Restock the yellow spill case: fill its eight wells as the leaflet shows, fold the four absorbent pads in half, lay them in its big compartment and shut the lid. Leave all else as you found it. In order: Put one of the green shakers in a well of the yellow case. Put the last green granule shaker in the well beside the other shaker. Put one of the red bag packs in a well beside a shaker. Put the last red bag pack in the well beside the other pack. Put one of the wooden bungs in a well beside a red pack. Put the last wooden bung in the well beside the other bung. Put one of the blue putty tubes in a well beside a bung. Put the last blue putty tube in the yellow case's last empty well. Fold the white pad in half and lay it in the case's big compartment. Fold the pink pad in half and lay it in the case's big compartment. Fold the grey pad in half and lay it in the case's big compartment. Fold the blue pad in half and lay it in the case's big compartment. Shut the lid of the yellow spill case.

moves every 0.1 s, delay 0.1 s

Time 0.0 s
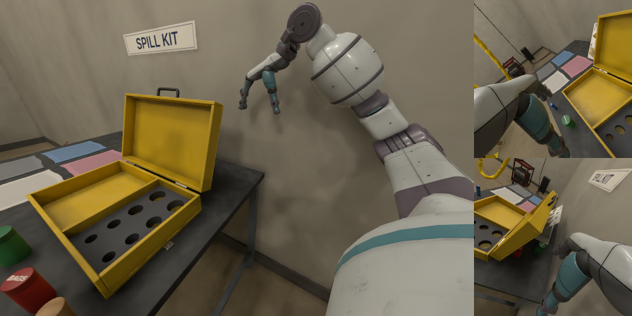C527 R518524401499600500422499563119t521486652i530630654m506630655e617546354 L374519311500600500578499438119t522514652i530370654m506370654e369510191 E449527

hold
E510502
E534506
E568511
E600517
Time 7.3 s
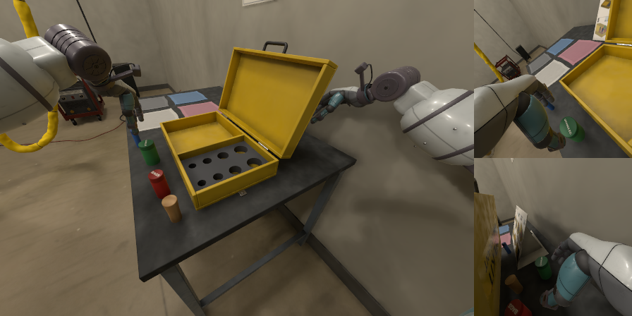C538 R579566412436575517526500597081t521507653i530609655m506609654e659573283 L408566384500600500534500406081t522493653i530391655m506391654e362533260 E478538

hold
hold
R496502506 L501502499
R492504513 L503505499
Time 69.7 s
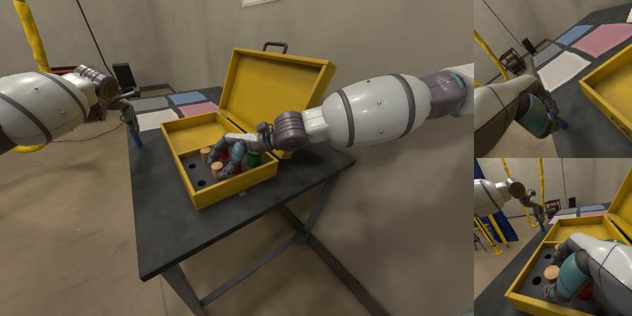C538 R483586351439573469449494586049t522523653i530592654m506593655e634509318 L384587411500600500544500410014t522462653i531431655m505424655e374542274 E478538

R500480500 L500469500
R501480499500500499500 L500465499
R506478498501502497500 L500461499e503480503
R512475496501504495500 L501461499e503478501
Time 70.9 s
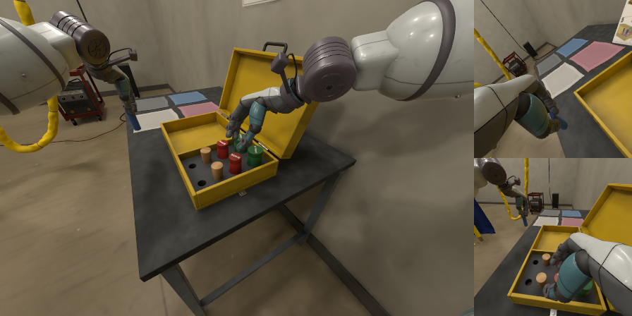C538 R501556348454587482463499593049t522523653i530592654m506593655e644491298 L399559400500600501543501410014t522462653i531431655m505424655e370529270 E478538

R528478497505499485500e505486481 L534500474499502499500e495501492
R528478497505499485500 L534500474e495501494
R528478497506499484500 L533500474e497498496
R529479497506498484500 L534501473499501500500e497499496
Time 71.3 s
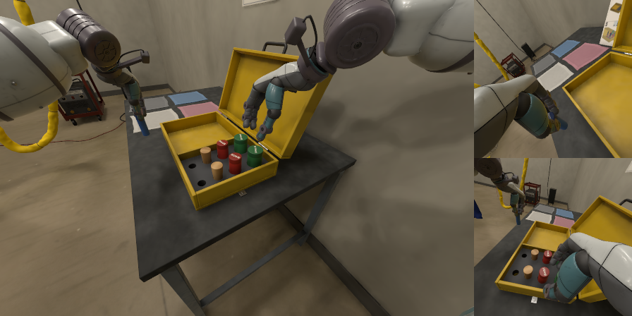C538 R513547347472595489463500593049t522523653i530592654m506593655e648487290 L413559389500600501541501409014t522462653i531431655m505424655e367529266 E478538

R528479497506498484500 L534500474e498498497
R527480497505499485500 L534500474499501500500e500499500
R521484498504499488500 L534500474e501498501
R515490499503499491500 L534501474499501499500e501498501
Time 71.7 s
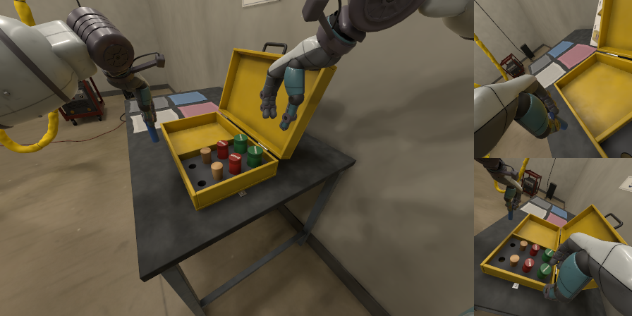C538 R525539346492600498462499592049t522523653i530592654m506593655e649483283 L427559378500600501540501408014t522462653i531431655m505424655e366529265 E478538

R508495500 L534500475499502499500
L533501474
L534500474499501500500
L534500474499501500500e506497507
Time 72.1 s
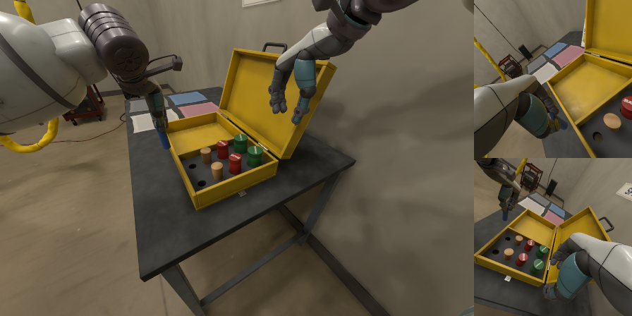C538 R530536345500600500461500592049t522523653i530592654m506593655e650482281 L441560367500600501538501408014t522462653i531431655m505424655e366529266 E478538

L534500474e507496508
L533500474499501500500e507495508
L533500474e508495509
L533500474499501500500e511494511
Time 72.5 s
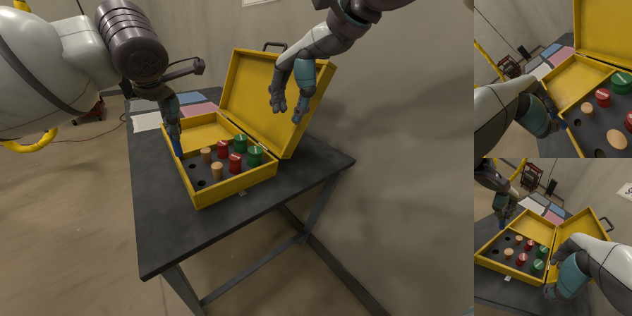C538 R530536345500600500461500592049t522523653i530592654m506593655e649481281 L455559356500600501537501407014t522462653i531431655m505424655e369527269 E478538

L533500474499501500500
L531502476
L524507482499501500500
L515513489
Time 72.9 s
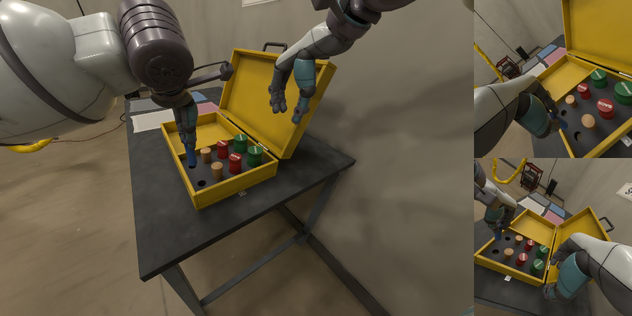C538 R530536345500600500461500592049t522523653i530592654m506593655e649481281 L468560345500600501536500407014t522462653i531431655m505424655e374526274 E478538

L506519495
L502522498e498510500
L500523500e497512499
L500522500e498511499
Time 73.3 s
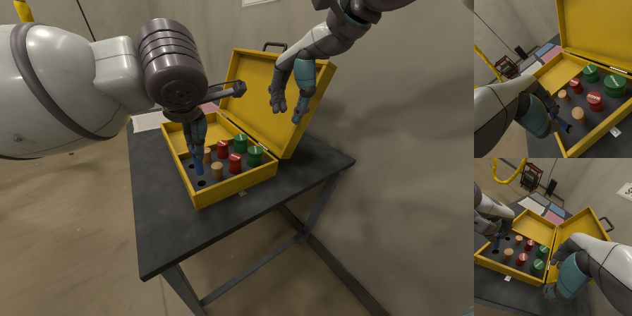C538 R530536345500600500461500592049t522523653i530592654m506593655e649481281 L473567342500600500536500407014t522462653i531431655m505424655e375529275 E478538

L500518500t503483495i499510496m501509496
L500512500
L500507500
hold
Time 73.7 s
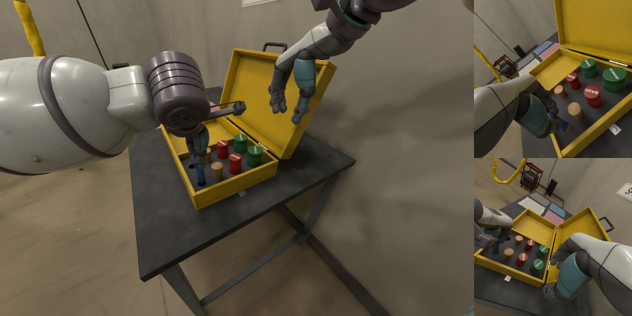C538 R530536345500600500461500592049t522523653i530592654m506593655e649481281 L473575342500600500536500407013t522462653i531431654m506424655e375533275 E478538

hold
L500499500
hold
L498501502499500499500
L497502504497500498500
L497503504497500498500
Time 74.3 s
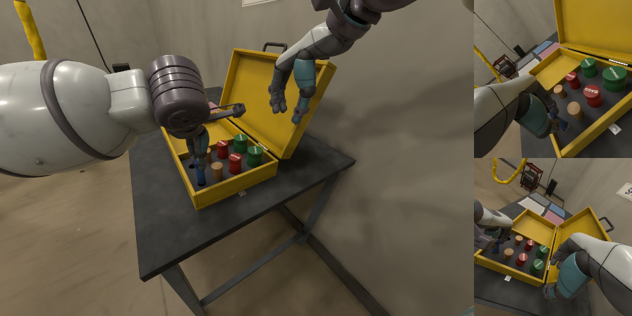C538 R530536345500600500461500592049t522523653i530592654m506593655e649481281 L472575342501600499536499407013t522462653i531431654m506425654e375534275 E478538

L499504502
L500506500
L500506499
L500506500
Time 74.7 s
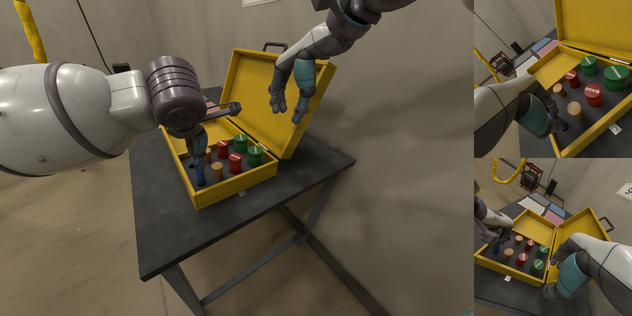C538 R530536345500600500461500592049t522523653i530592654m506593655e649481281 L472577343502600497536496407013t522462653i531431654m506425654e374536275 E478538

L500506500
L500506500
L500506500
L500505500
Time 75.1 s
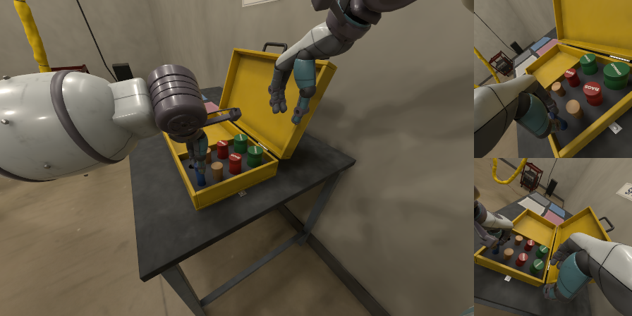C538 R530536345500600500461500592049t522523653i530592654m506593655e649481281 L472580343502600497536496407013t522462653i531431654m506425654e374537275 E478538

L500505500
L500505500
L500506500
L500506500e500500500
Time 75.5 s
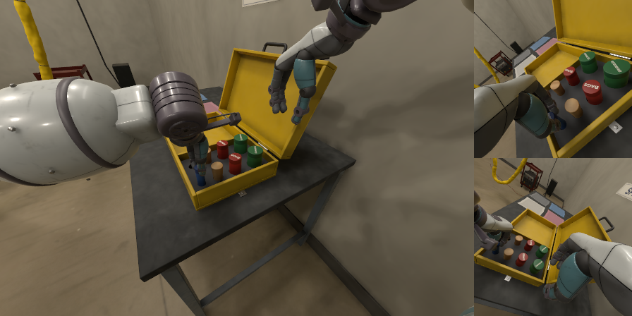C538 R530536345500600500461500592049t522523653i530592654m506593655e649481281 L472582343502600497536496407013t522462653i531431654m506425654e374539274 E478538

L500506500
L500505500
L500505500
L500506500
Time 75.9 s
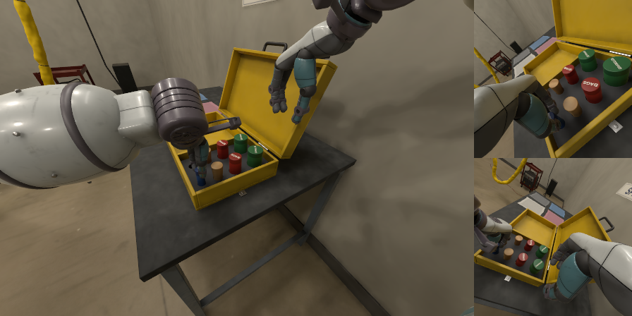C538 R530536345500600500461500592049t522523653i530592654m506593655e649481281 L472584343502600497536496407013t522462653i531431654m506425654e374539274 E478538

L500506500
L500505500
L500500500
hold
